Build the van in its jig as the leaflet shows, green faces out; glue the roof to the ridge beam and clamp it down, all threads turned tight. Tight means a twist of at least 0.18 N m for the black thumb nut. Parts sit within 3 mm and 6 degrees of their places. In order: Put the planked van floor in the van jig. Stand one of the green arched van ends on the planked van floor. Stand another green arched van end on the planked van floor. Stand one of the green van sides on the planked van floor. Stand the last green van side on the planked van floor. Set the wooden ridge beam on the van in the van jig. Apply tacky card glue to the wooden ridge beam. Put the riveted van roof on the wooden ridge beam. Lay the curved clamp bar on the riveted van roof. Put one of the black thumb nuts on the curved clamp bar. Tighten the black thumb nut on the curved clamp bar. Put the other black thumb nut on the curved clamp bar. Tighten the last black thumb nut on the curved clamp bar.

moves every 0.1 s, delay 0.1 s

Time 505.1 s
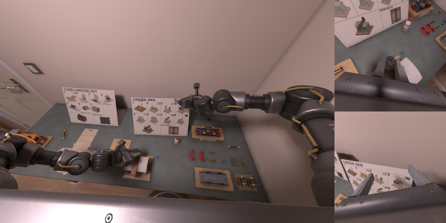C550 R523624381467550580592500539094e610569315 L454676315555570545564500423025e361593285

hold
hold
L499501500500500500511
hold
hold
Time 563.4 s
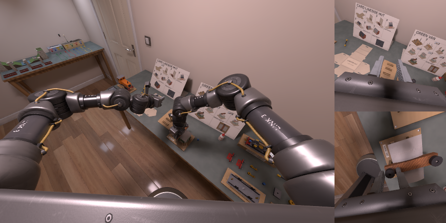C550 R515678343500600499562501578032e558568327 L488623383540550577589500454037e394578321

R500500499500436501500e501499500
R501500500500436501500e499499501
R501500500500436500500e500500500
R500500500500444500468
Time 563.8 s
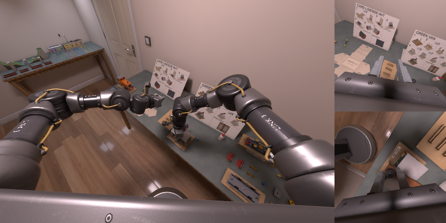C550 R515679343500600499478501597032e559568327 L488623383540550577589500454037e394578321

R499500499500486500500
R500500499500532500500
R499499500500558500500
R499499500500563500500
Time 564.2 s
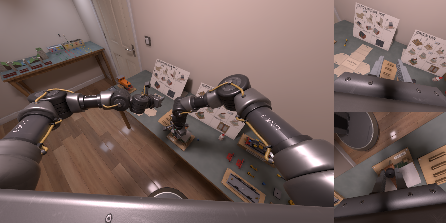C550 R516679343500600499455501589025e560569327 L488623383540550577589500454037e394578321

R499499501500565500500
R499499501500565500500
R499499501501565499500
R499499501501565499500
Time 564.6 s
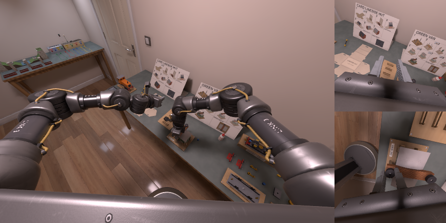C550 R515679343500600499541501591025e563577326 L488623383540550577589500454037e394578321

R499499501500564499500
R499499501500563500500
R500499501501564500500e502509498
R500499501501564499500e501504499
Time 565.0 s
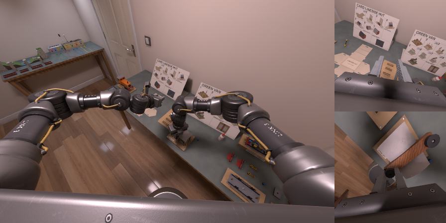C550 R515679342500600498597500525025e566584324 L488623383540550577589500454037e394578321

R500499501501564499500e500501500
R500499501500564499500e500499500
R500499501500564499500e499500500
R500499501500563499500e498500500
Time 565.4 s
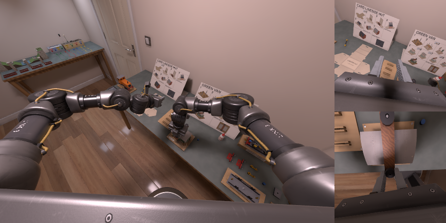C550 R515679343500600499580500439024e567585323 L488623383540550577589500454037e394578321

R500499501500564499500e498498501
R500499501500564499500e498498501
R500499501500564499500e499500500
R500499500500564499500e499500500
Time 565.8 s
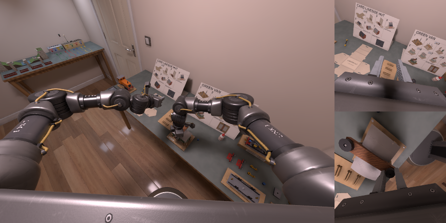C550 R515679343500600499502499400024e567585323 L488623383540550577589500454037e394578321

R500499500500564499500e499500500
R500499500500559500500e500498501
R500499500500538500500
R500499500500516500500
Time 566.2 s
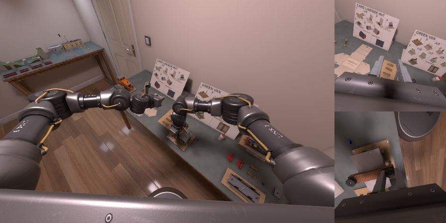C550 R515679343500600499425499434024e566585323 L488623383540550577589500454037e394578321

hold
hold
R500499500500475500510
R500499500500450500508
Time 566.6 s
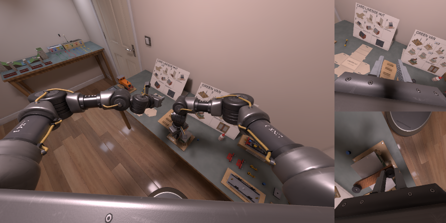C550 R515679343500600499416499445024e567585323 L488623383540550577589500454037e394578321

R500499500500438500500e495481505
R500499500500437501500
R500499500500436501500
R500500500500437501500e493482504
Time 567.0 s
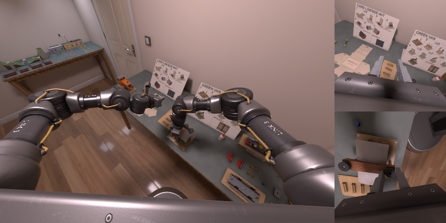C550 R515679343500600499478499402032e565579325 L488623383540550577589500454037e394578321

R500500500500436500500
R500499500500436500500
R500499500500437501500
R500500500500437501500
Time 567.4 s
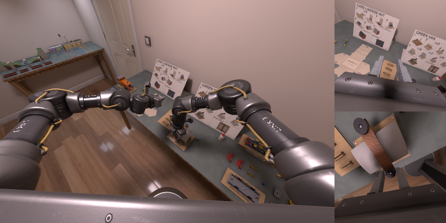C550 R515679343501600499563499422032e561572327 L488623383540550577589500454037e394578321

R501500500500437501500e497494501
R501500500500436500500e499498500
R500500500500436501500e500499500
R499500500500436501500e499499500
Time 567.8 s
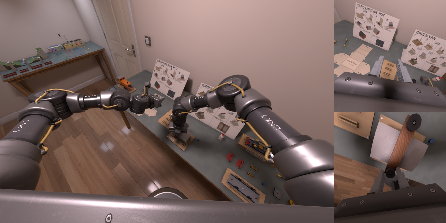C550 R516679343500600499600500500032e559569327 L488623383540550577589500454037e394578321

R500500500500437500500e500502500
R500500499500437500500e500500500
R500499500500437501500e499499501
R500499500500437501500e502500500
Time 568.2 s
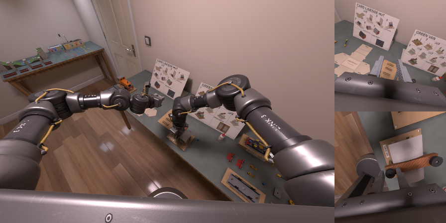C550 R515678343501600499562500579032e559568327 L488623383540550577589500454037e394578321

R501500499500437501500e502500500
R501500499500437500500e500501500
R500500500500436500500e498497500
R499500500500444500468
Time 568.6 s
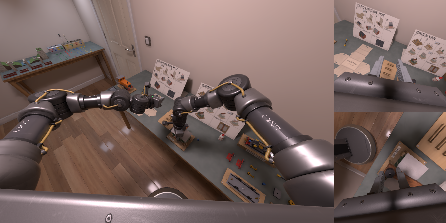C550 R515679343500600500478500598032e559568327 L488624383540550577589500454037e394578321

R500500500500486500500
R500500500500532500500
R500500501500558500500
R500500501500564500500
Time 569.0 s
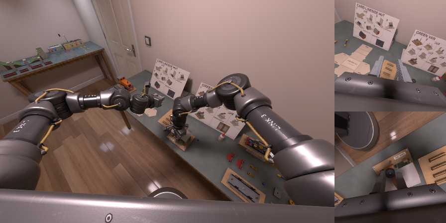C550 R516678343500600499464501593025e560570327 L488623383540550577589500454037e394578321

R500500501500564500500
R500499501500564499500
R500499501500564499500
R500499500500564499500
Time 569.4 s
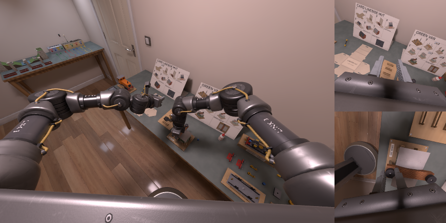C550 R515679343500600499541501591025e563576326 L488623383540550577589500454037e394578321

R500499500501564500500
R500499500501563499500
R500499500500563499500e503512496
R500499500500563499500e501505498
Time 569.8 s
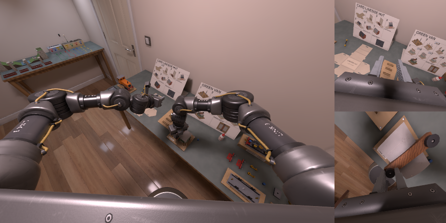C550 R515679342500600499597500524025e566583324 L488623383540550577589500454037e394578321

R500499500500563499500e499500500
R500499500500564499500e499501500
R500499500500564499500e498498501
R500499500500564499500e497498501
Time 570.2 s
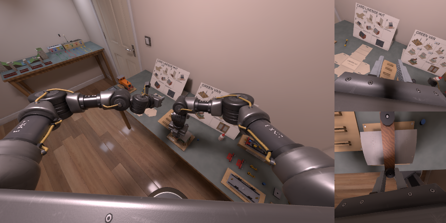C550 R515679343500600499580500440025e567585323 L488623383540550577589500454037e394578321

R500499500500564499500e499500500
R500499500500564499500e499501500
R499499500499563499500e499499500
R499499500499563499500e498499500
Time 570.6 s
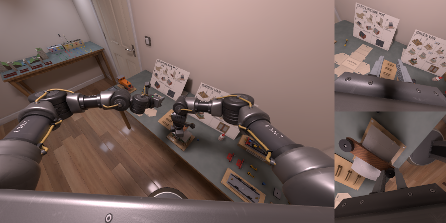C550 R515679343500600499502499400025e567585323 L488623383540550577589500454037e394578321

R499499501500564499500e497497501
R499499501500560499500
R500499501500538500500
R500499501500516500500
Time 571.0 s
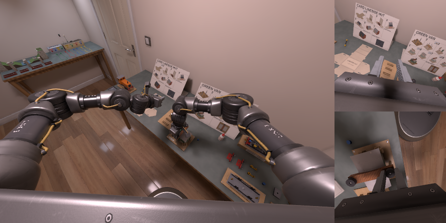C550 R515679343500600499425499434025e566585323 L488623383540550577589500454037e394578321

hold
hold
R499499501500475501510
R499499501500450501507e497484505
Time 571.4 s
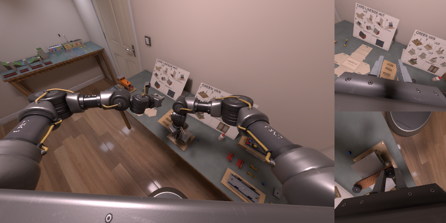C550 R515679343500600499417499444025e567586323 L488623383540550577589500454037e394578321

R500499500500436501500
R500500499500436500500
R500500499500437501500
R500499500500436501500e493481505
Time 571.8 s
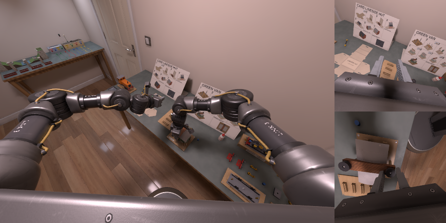C550 R515679343500600499478499402032e565580325 L488623383540550577589500454037e394578321

R501500500500436501500
R500500499500436500500
R500500500500436500500
R500499500500437501500e489481503
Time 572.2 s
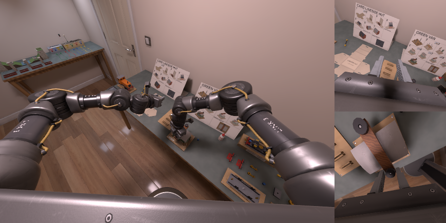C550 R515679343500600499563499423032e562573326 L488623383540550577589500454037e394578321

R500499500500437501500e493487502
R501499500500437500500e498495500
R500500499500437500500e499501500
R500500500500436501500e501500500
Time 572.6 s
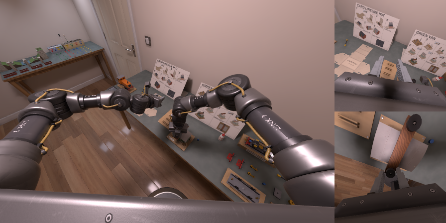C550 R515678343500600499600500501032e559568327 L488623383540550577589500454037e394578321

R500500500500436501500e499500501
R500500500500437501500e501499500
R500500499500437500500e500503500
R500500499500436500500e499500500
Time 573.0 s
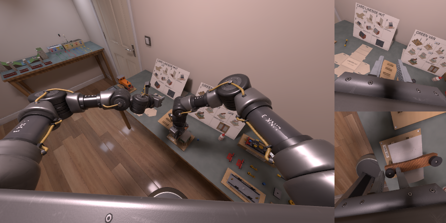C550 R515678343500600499562500578032e559568327 L488623383540550577589500454037e394578321

R500500500500437501500e498499501
R500500500499437501500e500499500
R501500500499437500500e500502500
R500500500500445500468
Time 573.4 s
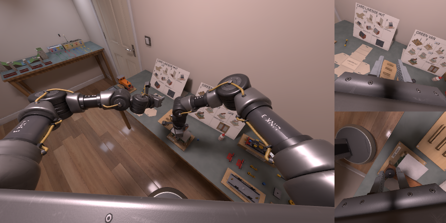C550 R515678343500600499477501597032e559568327 L488623383540550577589500454037e394578321

R500500500500485500500
R500499500500531500500
R499499501501558500500
R499499501501564500500
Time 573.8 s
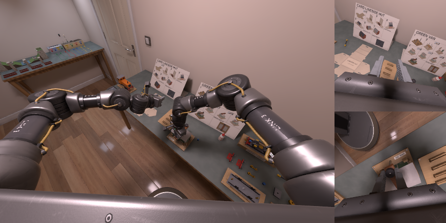C550 R516678343500600499455501589025e559569327 L488623383540550577589500454037e394578321

R499499501500564500500
R499499501500564500500
R500499501500564499500
R500499501500564499500
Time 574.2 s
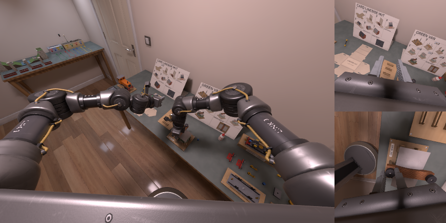C550 R515678343500600499541501591025e563577326 L488623383540550577589500454037e394578321

R500499501501564499500
R500499501501563499500
R500499501501564499500e502508497
R500499501501564499500e500502499
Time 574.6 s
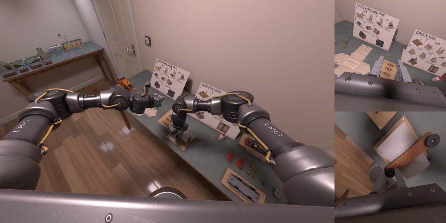C550 R515678342500600499599500514025e566584323 L488623383540550577589500454037e394578321

R500499501500564499500e499500500
R500499501500564499500e500500500
R500499501500564499500e499501500
R500499501500563498500e498500500
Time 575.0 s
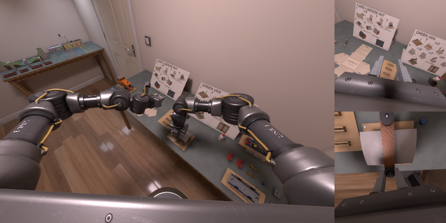C550 R515679343499600499572500431025e567585323 L488623383540550577589500454037e394578321

R500499501500563498500e496497501
R500499501500564499500e498498501
R500499500500563499500e499499500
R500499500500564499500e499500500
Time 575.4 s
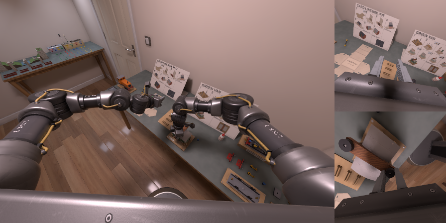C550 R515679343500600499502499400025e567585323 L488623383540550577589500454037e394578321

R500499500500564499500e499500500
R500499500500559500500e500498501
R500499500500538500500
R500499500500516500500
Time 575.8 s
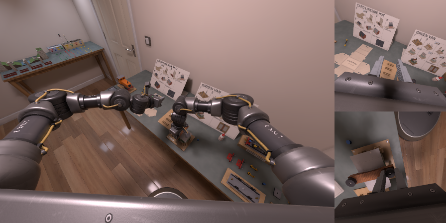C550 R515679343500600499425499434025e567585323 L488623383540550577589500454037e394578321

hold
hold
R500499500500475500510
R500499500500450500507
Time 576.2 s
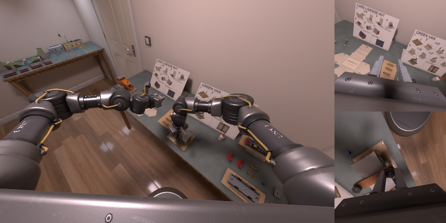C550 R515679343500600499416499446025e567585323 L488624383540550577589500454037e394578321

R500499500500438500500e493481506
R499499500500437501500
R500499500500437501500
R500500500500436501500
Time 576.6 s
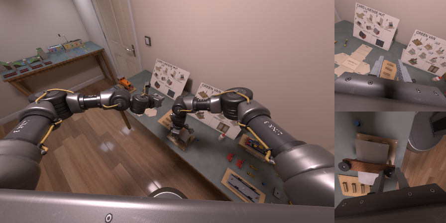C550 R515679343500600499478499402032e564579325 L488623383540550577589500454037e394578321

R501500499500436500500e490482504
R501499500500436500500
R500499500500437500500
R499500500500437501500
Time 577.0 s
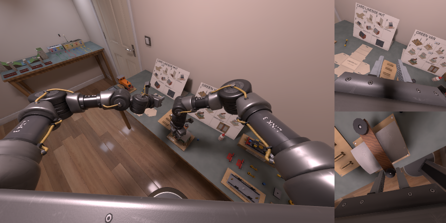C550 R515678343500600499563499422032e561572327 L488623383540550577589500454037e394578321

R500500500500436501500e496493501
R501499500500437501500e499499501
R501500500500436500500e499501500
R500500500500436500500e499502500
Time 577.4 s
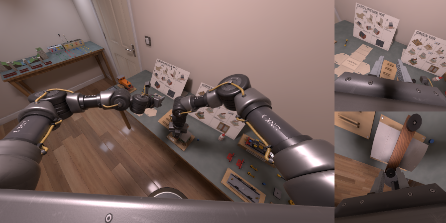C550 R515678343500600499600500500032e559568327 L488623383540550577589500454037e394578321

R500500499500436501500e502501500
R500500500499436501500e501499500
R500500500500436501500e500498500
R500500500500437500500e498500500
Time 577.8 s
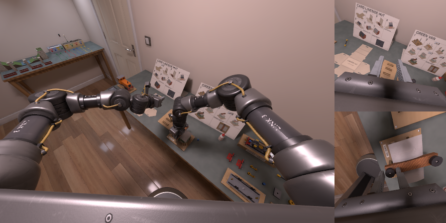C550 R516678343500600499561501579032e559568327 L488623383540550577589500454037e394578321

R500500500500436500500e501500499
R500500499500437501500e500502501
R500500500500437501500e501496500
R500499500500445500468
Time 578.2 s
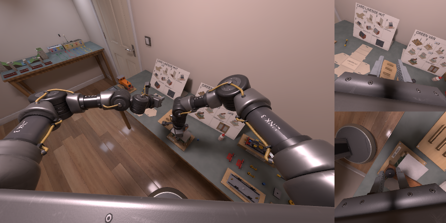C550 R515678343500600499466501594032e559568327 L488623383540550577589500454037e394578321

R500499500500486500500
R500500500500532500500
R500500501500558500500
R500500501500564500500
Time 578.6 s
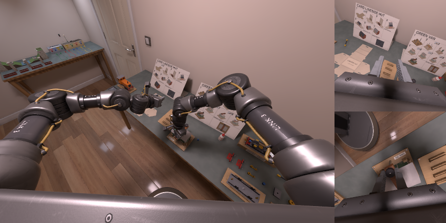C550 R516678343500600499454501589025e559568327 L488623383540550577589500454037e394578321

R500500501500564500500
R500500501500564499500
R500500501500565499500
R500500501500564499500
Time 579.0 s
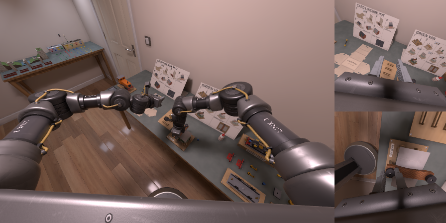C550 R515678343500600499541501591025e563576326 L488623383540550577589500454037e394578321

R500500501501564499500
R500500501501564499500
R500500501501563499500
R500500501501563499500e501506498
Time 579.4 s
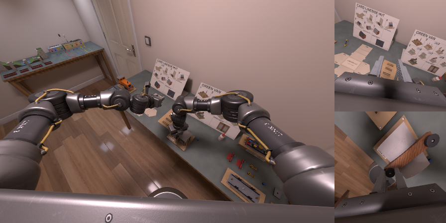C550 R515679343500600499597500524025e566583324 L488623383540550577589500454037e394578321

R500500501500564499500e499500500
R500500500500564499500e499500500
R499500499500564499500e499500500
R499500499500563499500e498498501
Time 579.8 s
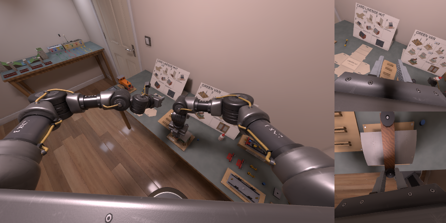C550 R516679343500600499580499439025e567585323 L488623383540550577589500454037e394578321

R499500500500564499500e499501500
R499500500500565499500e499500500
R499500500500565499500e501500499
R500500501500565499500e500501499
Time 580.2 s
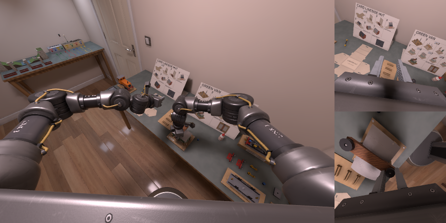C550 R515678343500600499503499400026e567585324 L488623383540550577589500454037e394578321

R500500500500564500500e501500500
R500500500500561500500
R500500500500540500500
hold
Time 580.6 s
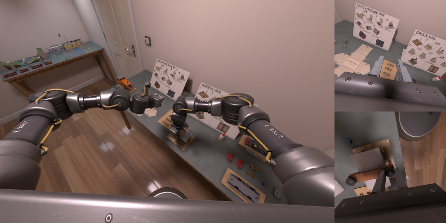C550 R515678343500600500425500434025e567585323 L488623383540550577589500454037e394578321

R501500499499503500500
hold
hold
R500500499500518500500e498493503
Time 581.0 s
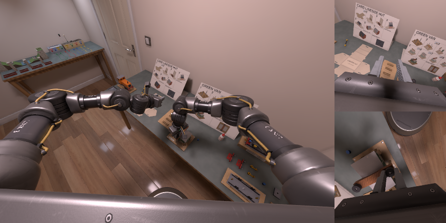C550 R515678343500600499416499445023e567587323 L488623383540550577589500454037e394578321

R500500499500532500500
R500500499500527500500
R500500500500512500500
hold
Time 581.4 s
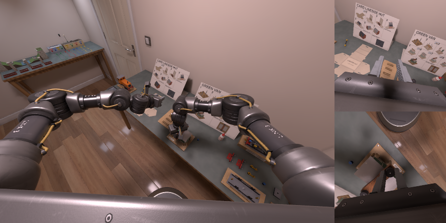C550 R515678343500600499404500471025e567586323 L488623383540550577589500454037e394578321

hold
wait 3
R500501501500501500500
hold
hold
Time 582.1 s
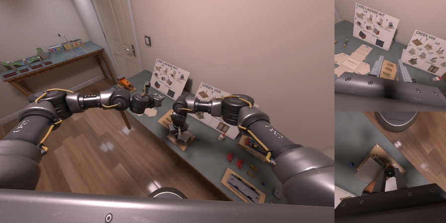C550 R515678343500600499404500473025e567586323 L488623383540550577589500454037e394578321

hold
R500501501500516500500
R500501501500529500500
R500501500500524500500
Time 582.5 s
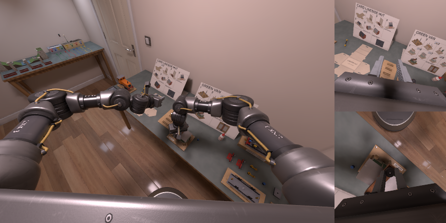C550 R515678343500600499400500492026e567587322 L488623383540550577589500454037e394578321

R500501499500511500500
hold
hold
R500501499499500500511
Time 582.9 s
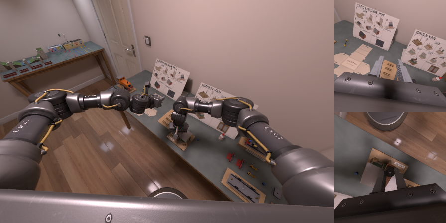C550 R515678343500600500400500501025e567588322 L488623383540550577589500454037e394578321

hold
R500501499500500500500
hold
R500498500
